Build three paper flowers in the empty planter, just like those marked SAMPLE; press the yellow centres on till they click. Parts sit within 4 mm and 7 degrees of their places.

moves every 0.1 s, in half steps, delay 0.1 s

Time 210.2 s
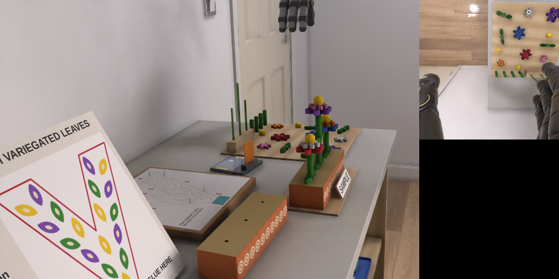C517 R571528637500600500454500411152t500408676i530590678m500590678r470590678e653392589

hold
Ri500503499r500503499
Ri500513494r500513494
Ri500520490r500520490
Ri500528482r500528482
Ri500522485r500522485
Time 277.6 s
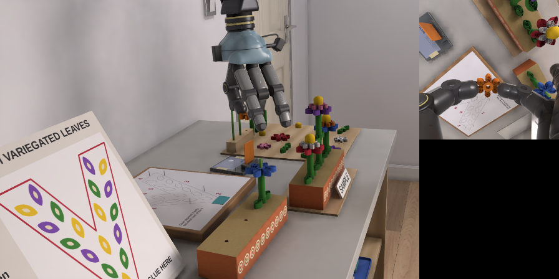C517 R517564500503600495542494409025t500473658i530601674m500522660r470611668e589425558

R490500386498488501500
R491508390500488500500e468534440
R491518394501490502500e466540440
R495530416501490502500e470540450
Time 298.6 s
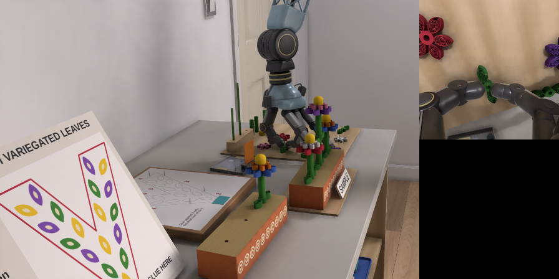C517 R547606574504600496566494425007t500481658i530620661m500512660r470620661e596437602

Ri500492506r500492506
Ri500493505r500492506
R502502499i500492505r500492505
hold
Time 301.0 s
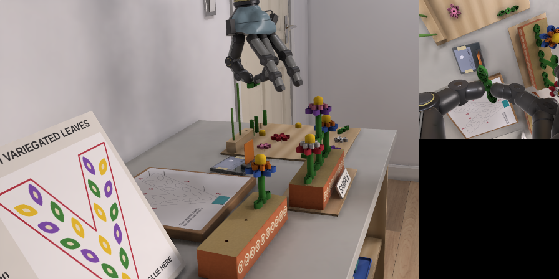C517 R522554537505600496566494425007t500482658i530606670m500512660r470606671e602418583

R441516399
R445516399
R451514397
R456514393
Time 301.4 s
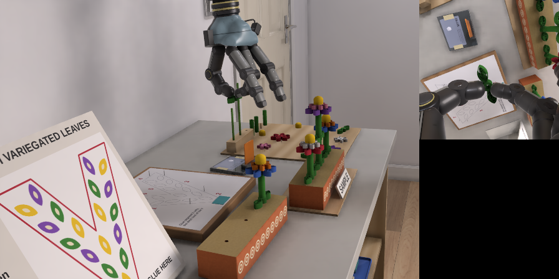C517 R510558516505600496566494425007t500482658i530606670m500512660r470606671e589427571

R463514390
R470516389
R476516389
R481514385
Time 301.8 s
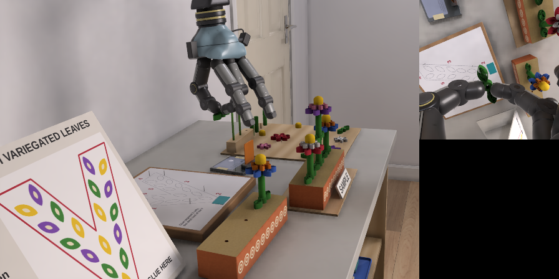C517 R503561493505600496566494425007t500482658i530606670m500512660r470606671e580435556

R487514385
R491514383
R493516384
R495516384
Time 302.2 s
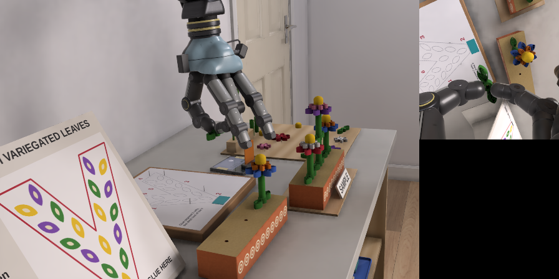C517 R500564469505600496566494425007t500482658i530606670m500512660r470606671e575443540

R496522386501502502500
R495530388e483554423
R497544394
R496558403
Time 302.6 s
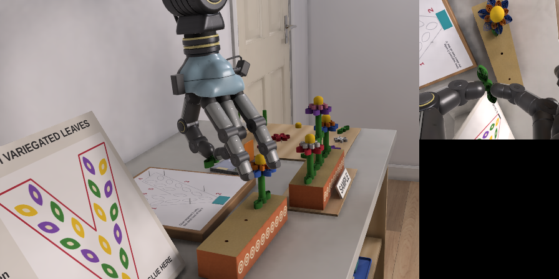C517 R499570446505600497565494424007t500482658i530606670m500512660r470606671e571455524

R497576420
R498590441
R500586466
R500568485
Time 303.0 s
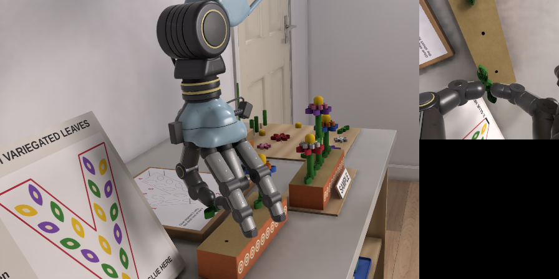C517 R499587433505600497565495424007t500482658i530606670m500512660r470606671e568470511

R499540496
R500516500
hold
hold
